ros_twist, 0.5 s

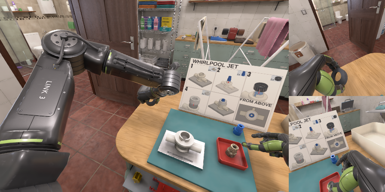R 529 -129 112, 36 66 -66, 88 -47 0, 32, tips 15 14 124, 15 79 125, 6 44 74, -10 40 65, -21 40 58. L 533 275 133, 42 5 -91, 2 -100 -5, 42, tips 15 -18 124, 23 -75 125, 6 -75 125, -10 -43 56, -22 -42 51. Base. Camera 98 46 489, 71 43 -56, 52 -85 0

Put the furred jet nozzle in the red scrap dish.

right_twist: {linear: {x: 0.056, y: 0.009, z: 0.024}, angular: {x: -0.05, y: 0.05, z: -0.70}}
right_gripper: {position: 0.032}
right_thumb: {thumb_x: 0.000, thumb_y: 0.000, thumb_z: 0.000}
right_index: {index_x: 0.000, index_y: 0.000, index_z: 0.000}
right_middle: {middle_x: 0.000, middle_y: 0.000, middle_z: 0.000}
right_ring: {ring_x: 0.000, ring_y: 0.000, ring_z: 0.000}
right_little: {little_x: -0.001, little_y: -0.002, little_z: 0.002}
left_twist: {linear: {x: 0.000, y: 0.001, z: 0.000}, angular: {x: 0.00, y: 0.00, z: 0.00}}
left_gripper: {position: 0.028}
left_thumb: {thumb_x: 0.000, thumb_y: 0.000, thumb_z: 0.000}
left_index: {index_x: 0.000, index_y: 0.000, index_z: 0.000}
left_middle: {middle_x: 0.000, middle_y: 0.000, middle_z: 0.000}
left_ring: {ring_x: 0.000, ring_y: 0.000, ring_z: 0.000}
left_little: {little_x: 0.000, little_y: 0.000, little_z: 0.000}
cmd_vel: {linear: {x: 0.000, y: 0.000}, angular: {z: 0.000}}
